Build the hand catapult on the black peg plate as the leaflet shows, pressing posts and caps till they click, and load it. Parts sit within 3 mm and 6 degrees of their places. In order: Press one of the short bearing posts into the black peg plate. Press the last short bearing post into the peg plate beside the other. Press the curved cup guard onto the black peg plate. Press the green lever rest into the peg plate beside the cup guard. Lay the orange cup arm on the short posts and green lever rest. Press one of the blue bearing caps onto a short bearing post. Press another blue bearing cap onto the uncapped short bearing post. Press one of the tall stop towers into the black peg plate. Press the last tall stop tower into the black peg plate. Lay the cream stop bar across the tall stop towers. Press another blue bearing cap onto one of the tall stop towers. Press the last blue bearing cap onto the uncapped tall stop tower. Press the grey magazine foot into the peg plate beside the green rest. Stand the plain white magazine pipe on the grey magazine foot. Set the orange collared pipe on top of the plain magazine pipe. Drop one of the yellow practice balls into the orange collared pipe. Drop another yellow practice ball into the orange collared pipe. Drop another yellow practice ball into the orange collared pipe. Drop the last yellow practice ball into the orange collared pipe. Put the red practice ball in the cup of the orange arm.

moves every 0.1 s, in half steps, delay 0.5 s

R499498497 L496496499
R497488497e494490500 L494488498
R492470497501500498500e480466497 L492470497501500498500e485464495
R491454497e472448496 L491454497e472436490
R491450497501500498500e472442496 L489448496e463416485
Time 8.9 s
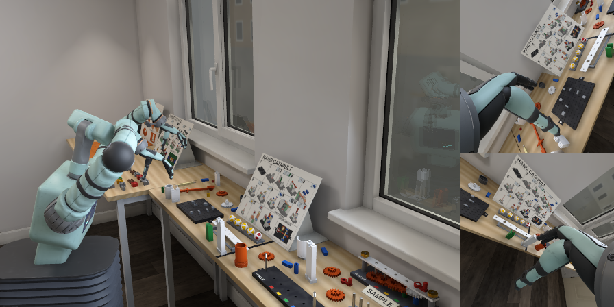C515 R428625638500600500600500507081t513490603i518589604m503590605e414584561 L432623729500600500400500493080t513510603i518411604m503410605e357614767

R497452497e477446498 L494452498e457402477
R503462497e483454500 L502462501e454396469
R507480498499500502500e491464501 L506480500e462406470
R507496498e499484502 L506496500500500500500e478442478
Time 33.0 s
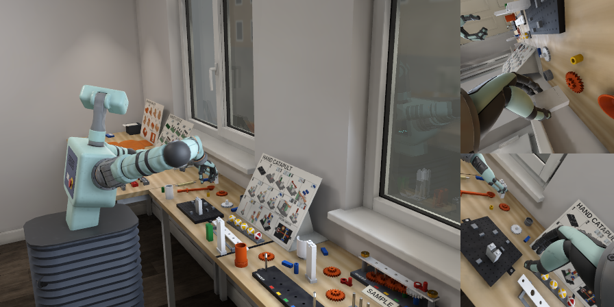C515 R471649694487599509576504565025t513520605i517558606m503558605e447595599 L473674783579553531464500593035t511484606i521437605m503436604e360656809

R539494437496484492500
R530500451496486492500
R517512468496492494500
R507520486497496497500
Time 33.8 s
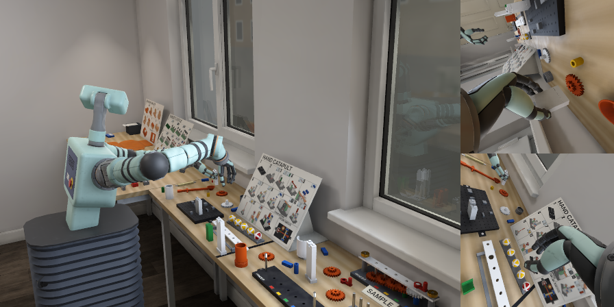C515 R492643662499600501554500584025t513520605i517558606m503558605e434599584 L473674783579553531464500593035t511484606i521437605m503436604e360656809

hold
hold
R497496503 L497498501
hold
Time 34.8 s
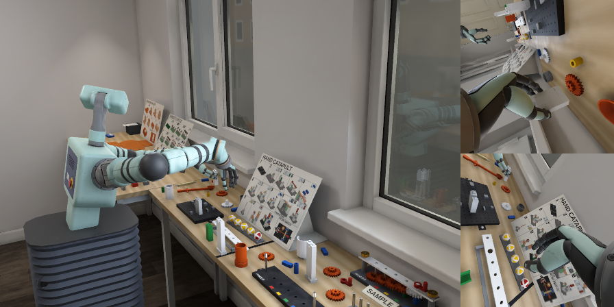C515 R493646661500600500553500585025t513520605i517558606m503558605e435599584 L473674783579553531464500593035t511484606i521437605m503436604e360656809

B502523499
hold
hold
hold
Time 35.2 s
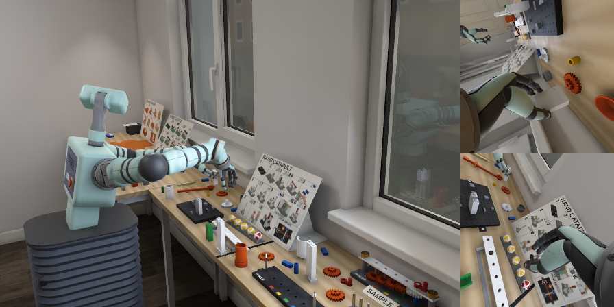C515 R491646666500600500554500584025t513520605i517558606m503558605e432599591 L470674788579553531464499593035t511484606i521437605m503436604e358656815

hold
hold
hold
hold
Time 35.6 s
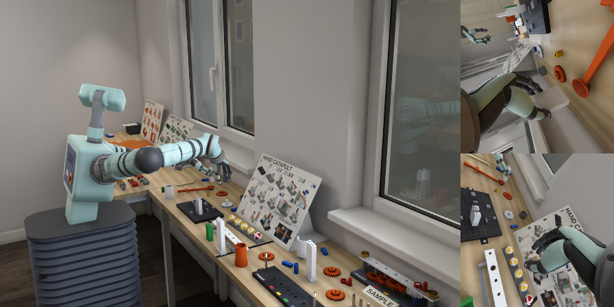C515 R488645673500600499554500584025t513520605i517558606m503558605e429599596 L468675795579553530464500593035t511484606i521437605m503436604e356656820

hold
hold
hold
Le503490503
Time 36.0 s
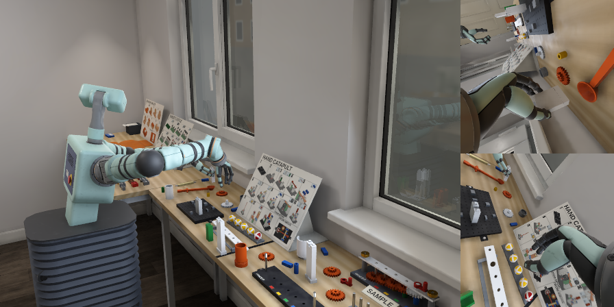C515 R488645673500600499554500584025t513520605i517558606m503558605e430599596 L468675795579553530464500593035t511484606i521437605m503436604e356656820

Le505460517
Le507436522
Le510430520
Le512432515
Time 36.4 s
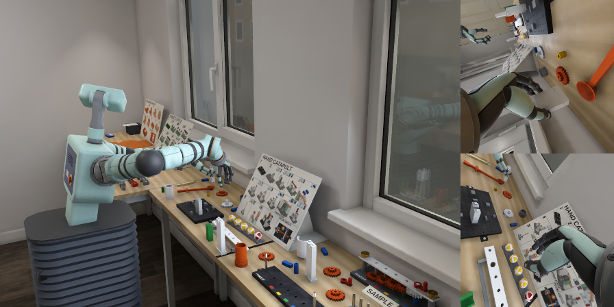C515 R488646672500600500554500584025t513520605i517558606m503558605e429599596 L468674794579553530464500593035t511484606i521437605m503436604e356656820

Le514436509
Le517436506
Le516446501
hold
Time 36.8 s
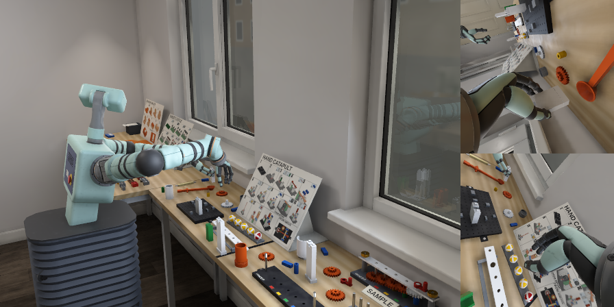C515 R488645672500600500554500584025t513520605i517558606m503558605e429599596 L468674794579553530464500593035t511484606i521437605m503436604e357644825

hold
hold
hold
L497480490
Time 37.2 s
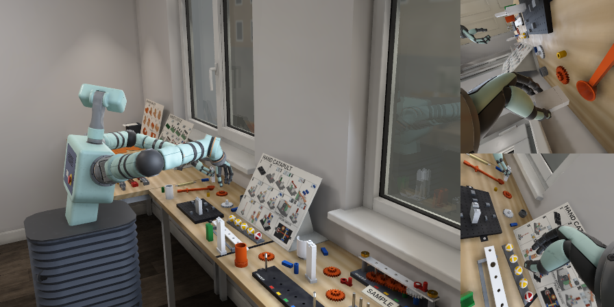C515 R488646672500600500554500584025t513520605i517558606m503558605e430599596 L468675794579553530464500593035t511484606i521437605m503436604e359631826

L497464478
L494468449500498500500
L493480421500496500500
L494486407500494500500
L494490401500494500500
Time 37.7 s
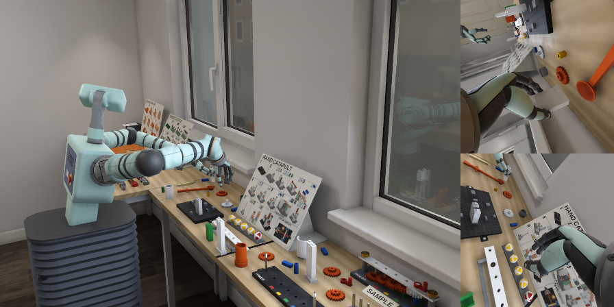C515 R488646672500600500554500584025t513520605i517558606m503558605e430599596 L468674794579553530464500593035t511484606i521437605m503436604e359630826

L493494398500494500500
L493496398500494500500
L493500398500494500500
L493502398500494500500
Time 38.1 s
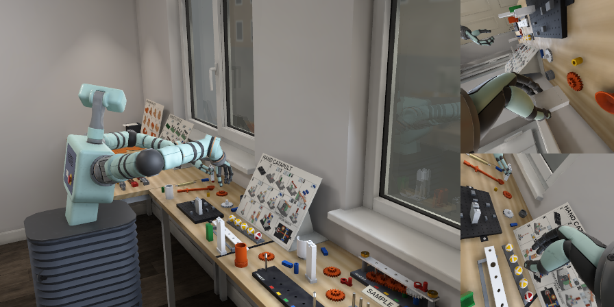C515 R488645672500600500554500584025t513520605i517558606m503558605e429599596 L467669781578554532462500593035t511484606i521437605m503436604e363638823

L493504398500496500500
L493506398500496500500
L491510404499494502500
L492512408
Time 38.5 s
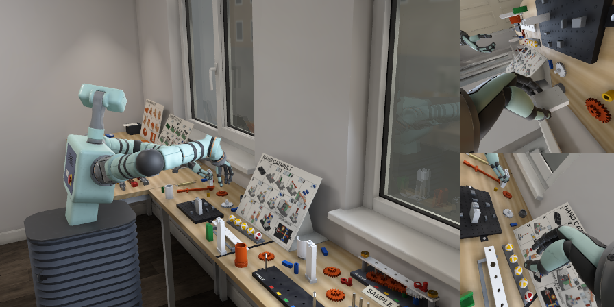C515 R488646672500600500554500584025t513520605i517558606m503558605e430599596 L467668759576554536458499591035t511484606i521437605m503436604e374649813

L493514421500496500500e531520436
L494516437
L494522458
L494524475498500499500
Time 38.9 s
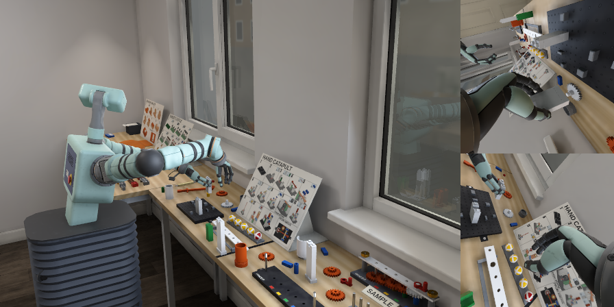C515 R488646672500600500554500584025t513520605i517558606m503558605e430599596 L466670736574554539454499589035t511484606i521437605m503436604e385657798

L498518489
L498512499500500500500
L496508501
L496504501
